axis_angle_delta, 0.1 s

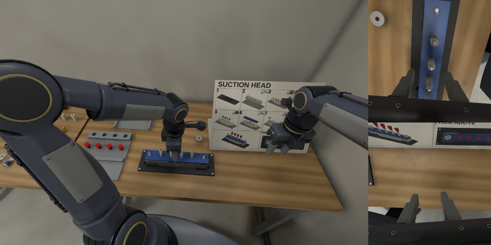R 445 -154 148, 0 0 -100, 41 -91 0, 40. L 361 180 85, 0 0 -100, -96 -30 0, 54. Base. Camera 46 28 632, 63 24 -74, 36 -93 0

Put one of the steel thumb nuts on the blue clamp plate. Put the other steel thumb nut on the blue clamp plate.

right position: 0.8 4.0 0.8; rotation: 0.00 0.01 1.00 9.5; gripper: 4.3
left position: 0.6 0.7 3.3; rotation: 0.00 0.01 1.00 4.5
base: 0.0 0.0 0.0
